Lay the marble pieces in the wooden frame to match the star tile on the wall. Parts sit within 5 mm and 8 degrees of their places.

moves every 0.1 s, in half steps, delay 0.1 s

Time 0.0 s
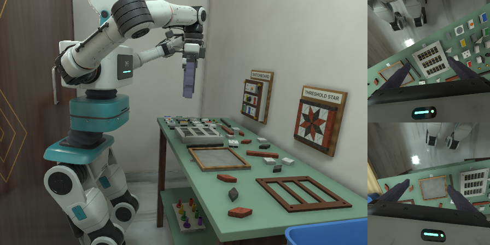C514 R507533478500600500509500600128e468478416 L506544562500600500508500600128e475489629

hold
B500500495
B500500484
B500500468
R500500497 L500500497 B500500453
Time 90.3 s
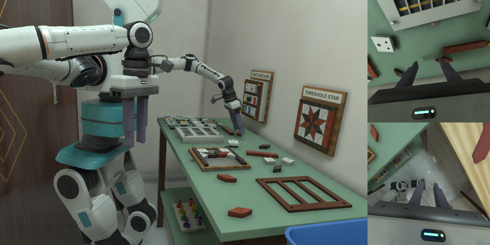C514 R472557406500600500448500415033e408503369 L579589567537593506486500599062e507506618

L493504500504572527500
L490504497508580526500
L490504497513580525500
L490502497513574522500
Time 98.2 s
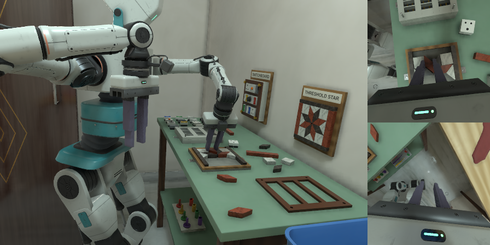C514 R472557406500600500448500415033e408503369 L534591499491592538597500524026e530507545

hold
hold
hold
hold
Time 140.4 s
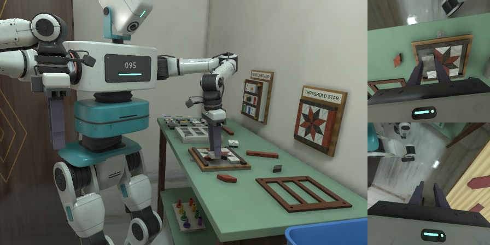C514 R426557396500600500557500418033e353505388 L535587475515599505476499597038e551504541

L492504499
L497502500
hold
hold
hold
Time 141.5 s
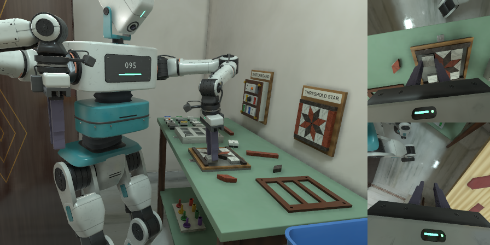C514 R426557396500600500557500418033e353505388 L533591475513599511477493597038e550505537

L496510501511500502500
L498506501504500502510
L500502500501500502507
L500500500500500500500
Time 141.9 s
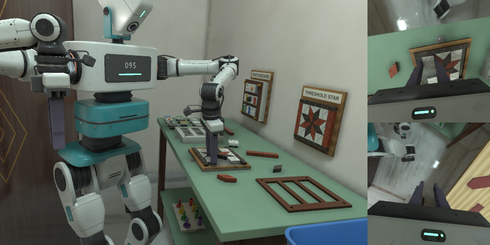C514 R426557396500600500557500418033e353505388 L533593475511598518477485596038e550507531

hold
L501500502
L499500506
L497500510
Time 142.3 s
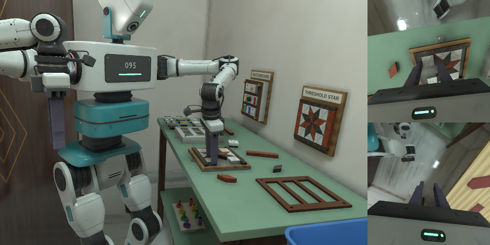C514 R426557396500600500557500418033e353505388 L533593476512598518477485596045e550507531

hold
hold
hold
L499490498
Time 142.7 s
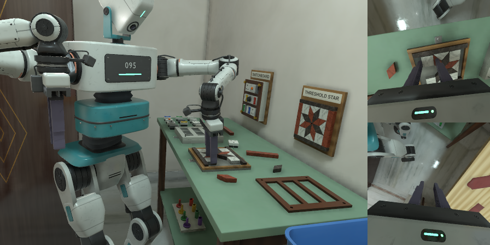C514 R426557396500600500557500418033e353505388 L532593477512598517477486596045e550507532

L501478494500500500492
L506464481498502501500
L512460465495506503500
L519474443490510507500e496488483
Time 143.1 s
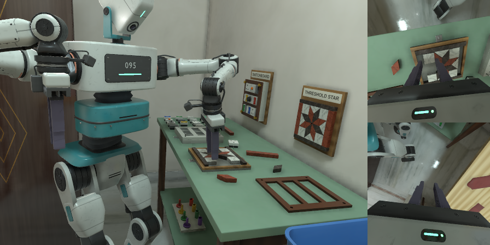C514 R426557396500600500557500418033e353505388 L533587474511598516478486597037e550505532

L523494425490514510500e495500472
L527506413488516511500e494516463
L527514410485514510500e492522461
L523520425487512509500e492522464
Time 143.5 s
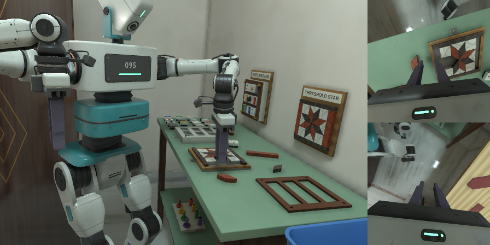C514 R426557396500600500557500418033e353505388 L539586457505600507489493599037e549505526

L519524443490510507500e493524473
L512522465493506505500e495518479
L508512480
L503504490
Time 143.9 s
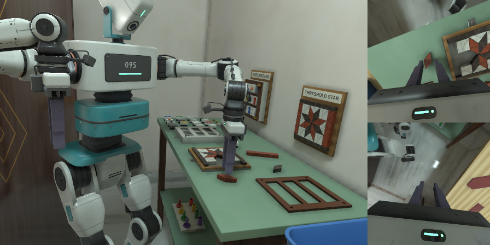C514 R427557396500600500557500418033e353505388 L542591446499600501495499600037e547510519

hold
L500500500
hold
hold
L500514500500502500500
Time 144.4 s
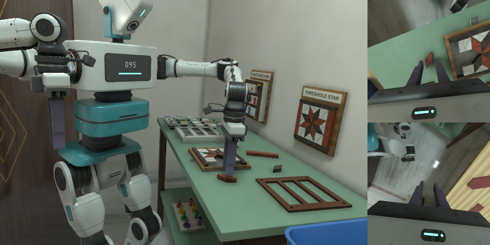C514 R426557396500600500557500418033e353505388 L542591445500600501495499600037e547510518

L500526500
L498526501
L498516501500500500463
L501508502
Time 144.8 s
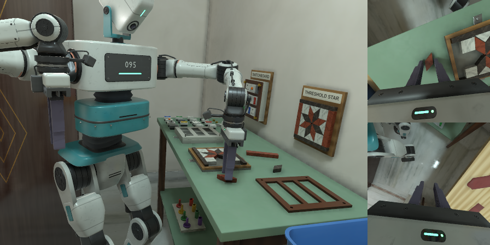C514 R426557396500600500557500418033e353505388 L542595445500600501496499600037e547512518

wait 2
L500500500
hold
L500498500
L500488500
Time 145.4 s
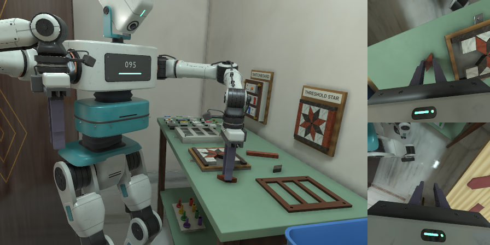C514 R426557396500600500557500418033e353505388 L542596445500600501496499600026e547513518

L500474500
L500462500
L500454503
L501450519500508500500
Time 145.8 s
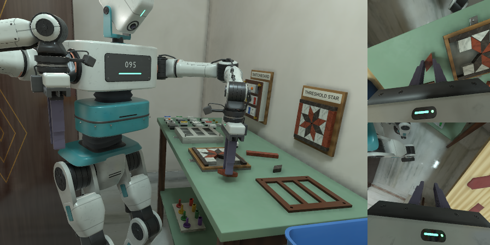C514 R426557396500600500557500418033e353505388 L542590445500600501496499600026e547511519

L503454539500520500500
L504472565500532500500e515480563
L506492586501540502500e516488582
L508510599501546502500e513502596
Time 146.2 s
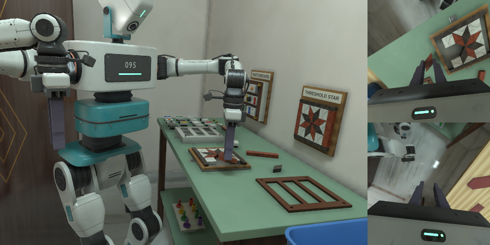C514 R426557396500600500557500418033e353505388 L543582456501600500515500599026e549506528

L509520604501548502500e507508597
L507526587503540500500
L504526565503530500500
L504520541502520499500
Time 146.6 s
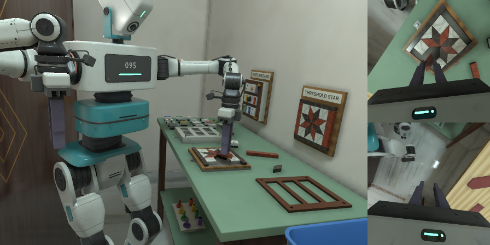C514 R426557396500600500557500418033e353505388 L545586477500600500546500589026e551507549

L502510520500510500500
L501504509500504500500
hold
hold
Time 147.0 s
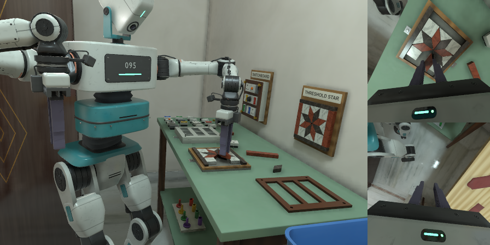C514 R426557396500600500557500418033e353505388 L545588481500600500552500585026e550509555

hold
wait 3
L499510498507500495500
L497522500514498492500
L498524504518498490500
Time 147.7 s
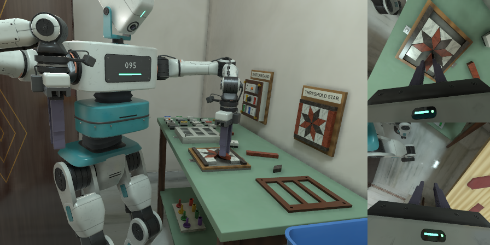C514 R426557396500600500557500418033e353505388 L545590481502600504552495585026e551509553

L501518509515500490500
L502510506510500493500
L501504504505500497510
L501502502502500499507
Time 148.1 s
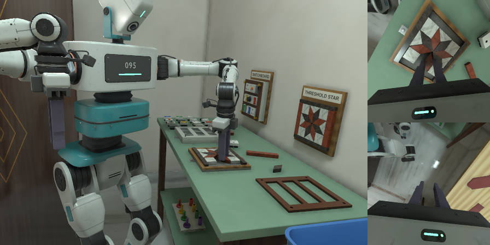C514 R426557396500600500557500418033e353505388 L545593482508599514551484585026e551509545

hold
hold
hold
hold
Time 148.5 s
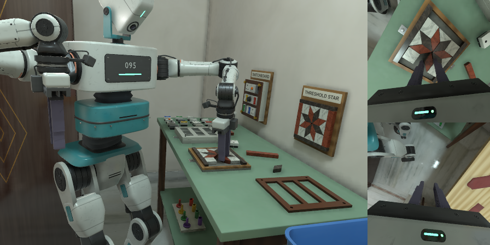C514 R426557396500600500557500418033e353505388 L545594482509599514551484585033e551509545

hold
L501500504
L504500509
L505500507
hold
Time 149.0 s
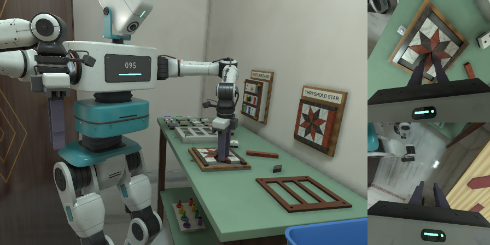C514 R426557396500600500557500418033e353505388 L546594483509599514551484585033e551509546

hold
L499490498
L500478497500502500504
L514466495498512501500
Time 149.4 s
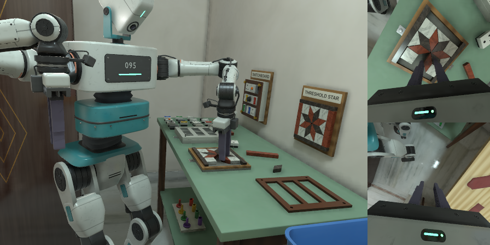C514 R426557396500600500557500418033e353505388 L546593483509599514551484585033e551509546

L531460493497526502500
L552470488498544504500
L569486483496560505500e499490508
L584496480496570505500
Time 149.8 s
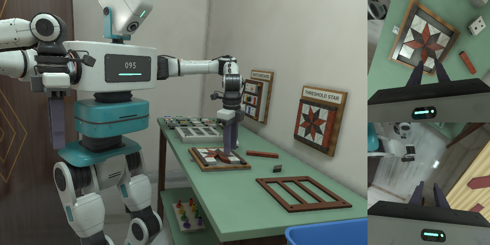C514 R426557396500600500557500418033e353505388 L552585481509599510567486573037e551507548

L593498479496578505500
L593500476496582508500
L593502476497580507500
L592510477499578506500
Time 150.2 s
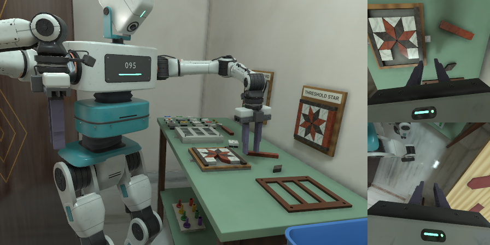C514 R426557396500600500557500418033e353505388 L572585477507600502597493525037e551507548

L584518478499574506500
L568524482501560504500
L551526486501546502500
L533520491500530500500
